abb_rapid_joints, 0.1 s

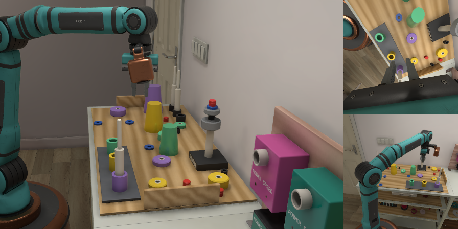R joints 5 4 81 0 94 66, 695 -57 1090, 0 0 -100, 95 32 0, 28. Base. Camera 1163 -1150 1436, -29 90 -33, 95 32 4
MoveAbsJ [5.1,4.3,81.3,-0.2,93.9,66.4], vmax, fine, tool0;
g_MoveTo 28.3;
Set_base [0.0,0.0,0.0];

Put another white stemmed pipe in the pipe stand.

MoveAbsJ [-1.6,3.5,81.9,0.1,94.1,73.1], vmax, fine, tool0;
Set_base [-0.2,0.2,0.0];
